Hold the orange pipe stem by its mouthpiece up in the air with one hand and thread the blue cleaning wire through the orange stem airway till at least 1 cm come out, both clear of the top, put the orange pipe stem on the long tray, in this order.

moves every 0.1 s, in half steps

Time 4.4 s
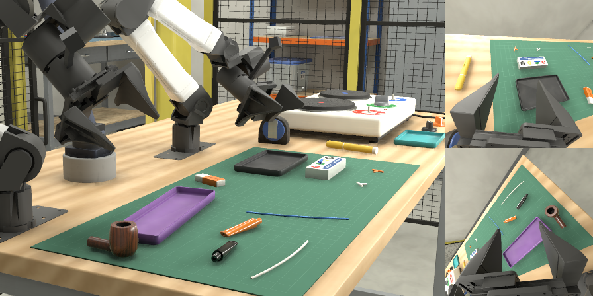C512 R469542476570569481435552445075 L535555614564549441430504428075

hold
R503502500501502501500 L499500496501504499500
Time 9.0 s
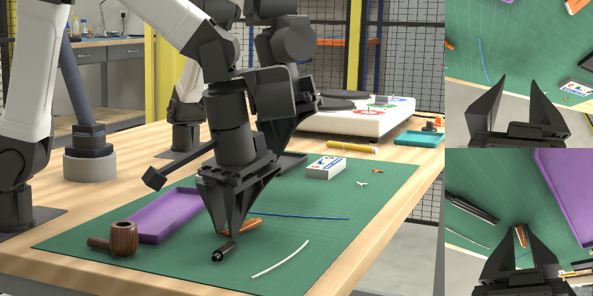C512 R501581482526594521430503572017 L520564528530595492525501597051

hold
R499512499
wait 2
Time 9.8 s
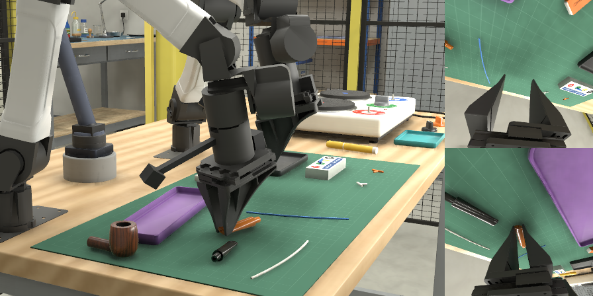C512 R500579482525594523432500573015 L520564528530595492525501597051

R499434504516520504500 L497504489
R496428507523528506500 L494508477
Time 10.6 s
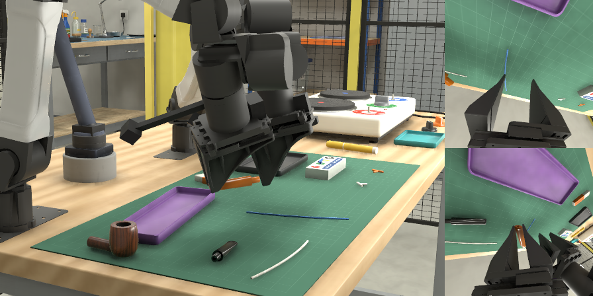C512 R496565485527585544468465588015 L516570511530595491525501597051

R487472510537542511500 L493514479
R487472510537542511500
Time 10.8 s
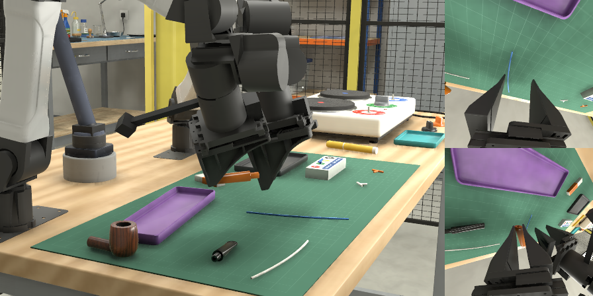C512 R495562486530581550480455587015 L515571509530595491525501597051

R486474511537542511500 L499506499
R484476513537542511500
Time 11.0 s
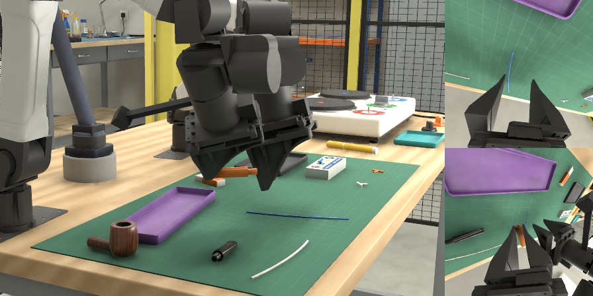C512 R494560487534577554492445583015 L515570509530595491525501597051

R484476513538542513500
R486476511537542511500
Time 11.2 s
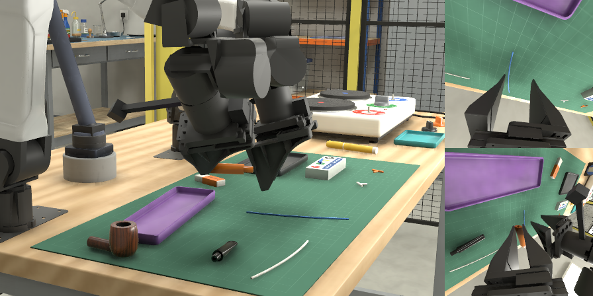C512 R492558488538572558505436577015 L515570509529595491525501597051

R487476510535540510500
R489478509531534508500
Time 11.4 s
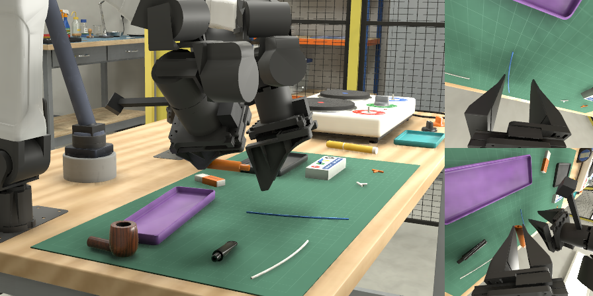C512 R491556488542568560515429569015 L515571509529595491525501597051

R492484506524526507500
R496488504516518504500
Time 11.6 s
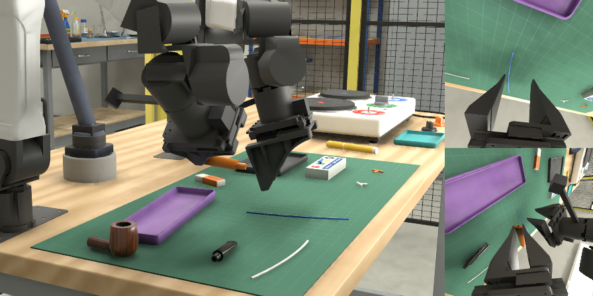C512 R490555489545564562522425562015 L515571509529595491525501597051

hold
R499496501504506499500
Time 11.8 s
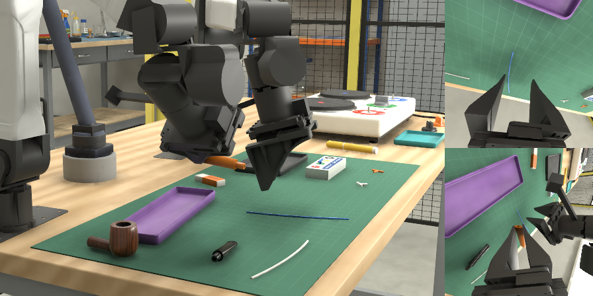C512 R490555489546564562524424560015 L515571509529595491525501597051

hold
R500498500501502499500
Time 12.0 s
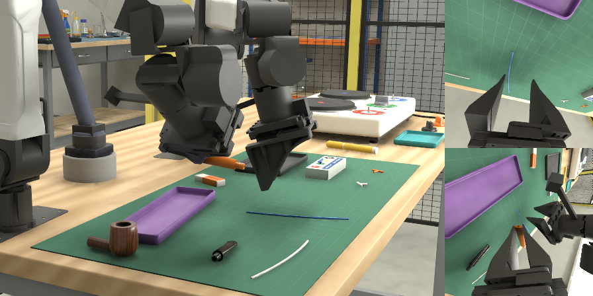C512 R490555489547563562524424560015 L515571509529595491525501597051

L499508499501500499492
L494520489500500497500
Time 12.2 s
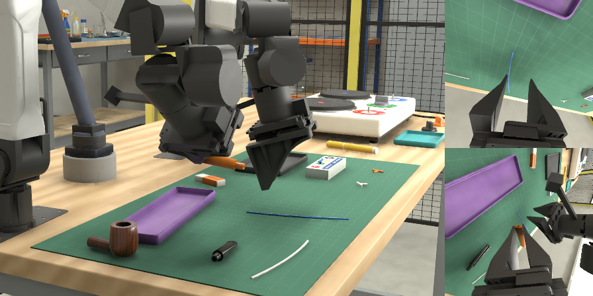C512 R490555489547563562524424560015 L515571509530595491525501597043

L490532479497502497486
L489542472494502497500
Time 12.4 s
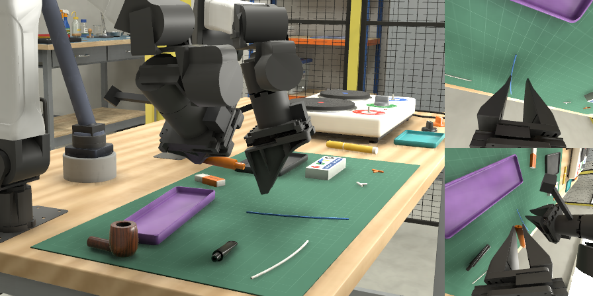C512 R490555489547563562524424560015 L514573507531595490526502597030

L491546475494504497494
L496542484
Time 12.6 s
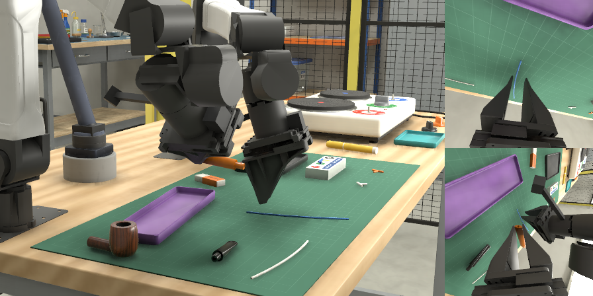C512 R490555489547563562524424560015 L514577505531594488527504596024

L499538493
L499530499
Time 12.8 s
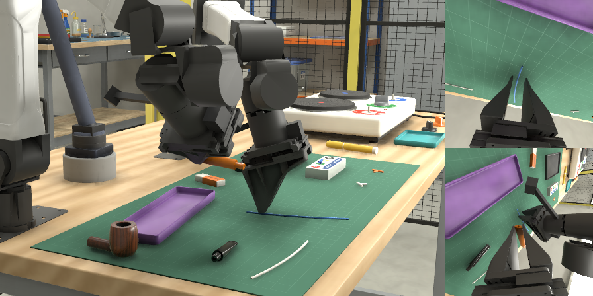C512 R490555489547563562524424560015 L514579505531594488527504596024

L499522499
L499518499
L499524499
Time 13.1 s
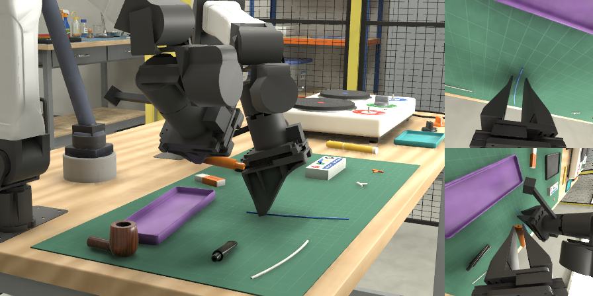C512 R490555489547563562524424560015 L513580504531594487527504596024

L500528500
L500532500
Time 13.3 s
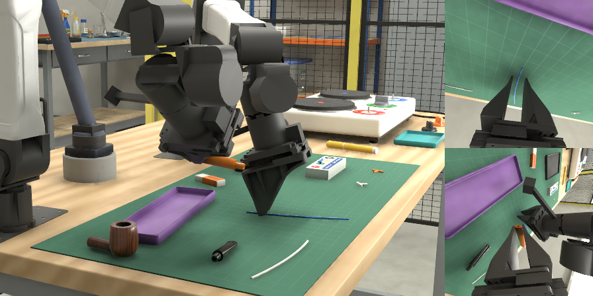C512 R490555489547563562524424560015 L514580504531594487527504596024

L497540500
L497544500503500500485
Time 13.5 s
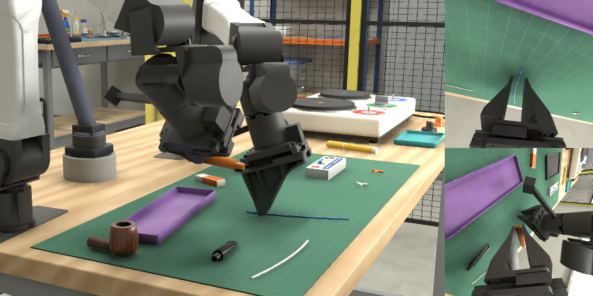C512 R490555489547563562524424560015 L513580504532594486527505596024

L500546500
hold
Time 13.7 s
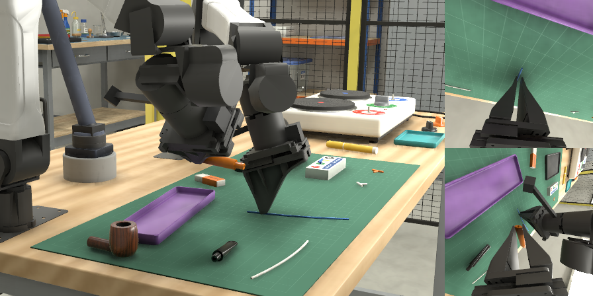C512 R490555489547563562524424560015 L514581505532594487527504596008

hold
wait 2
L497544494501500501497
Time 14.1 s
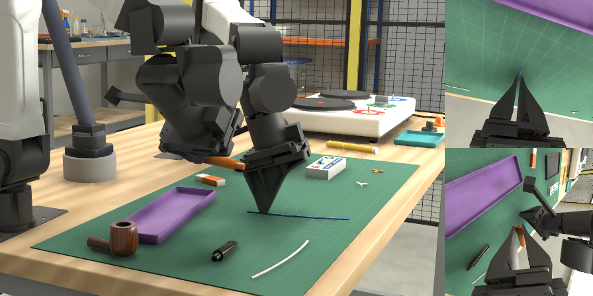C512 R490555489547563562524424560015 L514581505532594487527504596008

hold
hold
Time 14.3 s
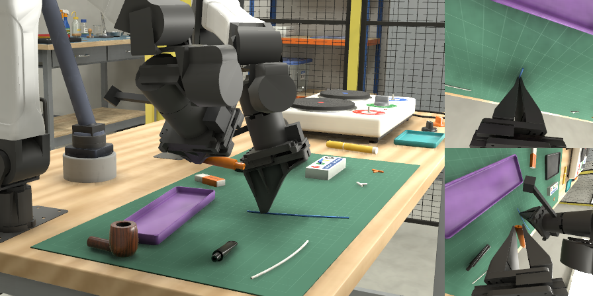C512 R490555489547563562524424560015 L514580505532594487527504596002

hold
L497540494
L496534493
L494522494500500503500
L493502496
L483480503496502504500
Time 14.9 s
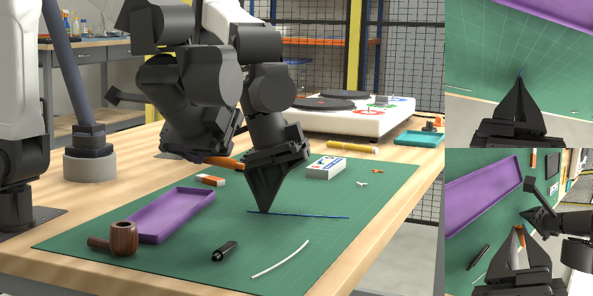C512 R490555489547563562524424560015 L513580505532594487527504596002

L472456514489504506500
L456436527479506507500
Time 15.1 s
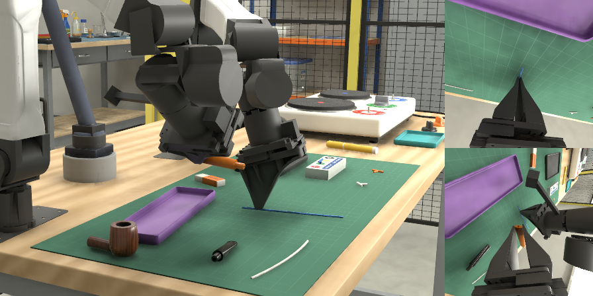C512 R490555489547563562524424560015 L512579506531594486528505596002

L441426537467508507500
R504496504 L428432544458512509500
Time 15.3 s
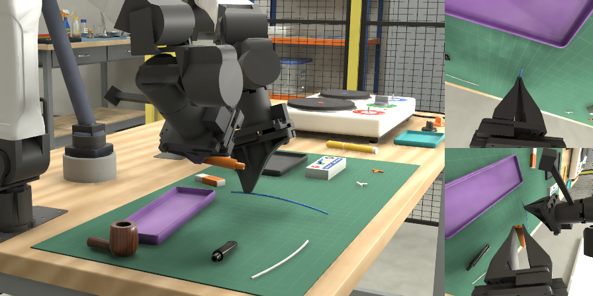C512 R490555489547563562524424560015 L507573509528593478530513594002

R510496513 L418450557453514513500
R520498525 L413466565452516514500
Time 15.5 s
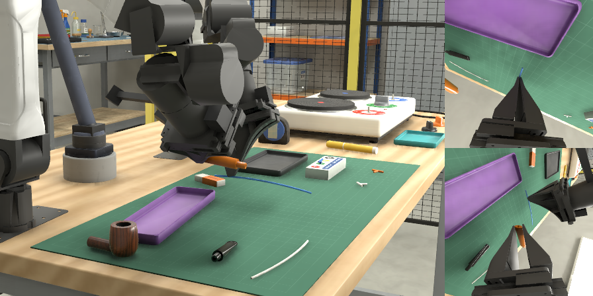C512 R491555490547563561524424560015 L500567513524590463533528590002

R531498545 L408474570452516514500
R544500561 L407474571452518514500
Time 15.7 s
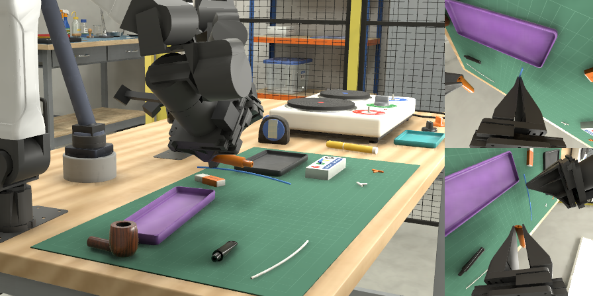C512 R494555494547563562524423559015 L491564520517582446536545581002

R555500578 L405470570452518514500
R562500585 L413470565452516514500
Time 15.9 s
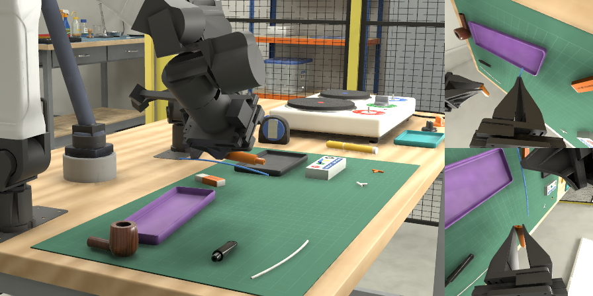C512 R499554501548563562524423559015 L483561525511574434538558572002

R565500593 L418472562452516514500
R561502589 L434476553456516513500
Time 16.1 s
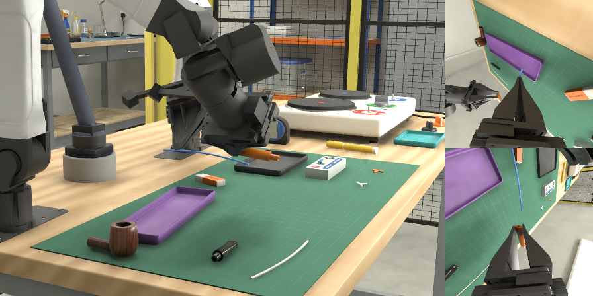C512 R505555509548563562524423559015 L476559530505564424539569561002

R555500578 L453482538462514510500
R547498564 L473486524469510509500
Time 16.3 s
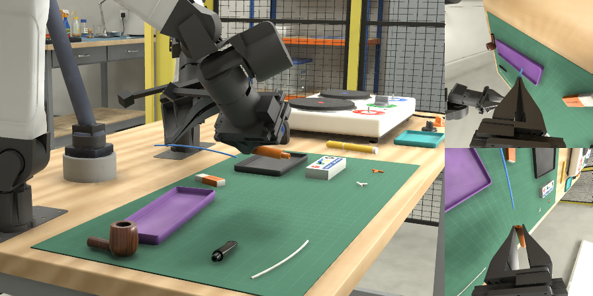C512 R509555515548563561525423559015 L473557533501556417539576552002

R535498547 L489492511479508507500
R523498531 L496494504487506504500
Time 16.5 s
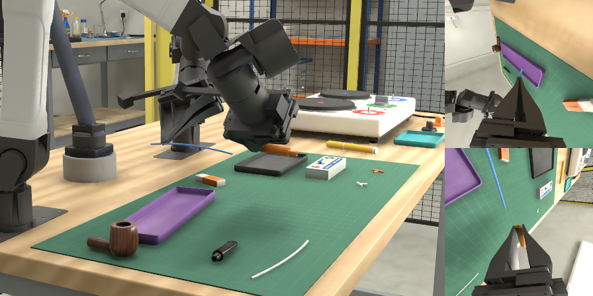C512 R512555519548563562524423559015 L472557534498551414539580547002

hold
hold
